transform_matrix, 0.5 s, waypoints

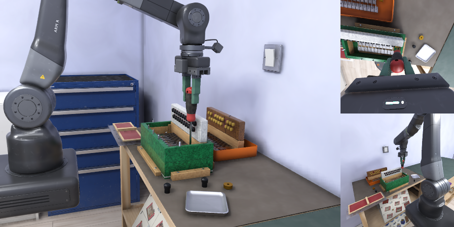R 495 -100 230, 1 0 -100, 23 -97 0, 31. Base. Camera 160 -893 387, 32 92 -23, 95 -32 1
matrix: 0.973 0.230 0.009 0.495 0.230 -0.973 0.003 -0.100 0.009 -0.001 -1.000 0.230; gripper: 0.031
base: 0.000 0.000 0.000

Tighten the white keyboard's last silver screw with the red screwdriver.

matrix: 0.668 -0.744 0.004 0.494 -0.744 -0.668 0.004 -0.098 0.000 -0.006 -1.000 0.226; gripper: 0.022
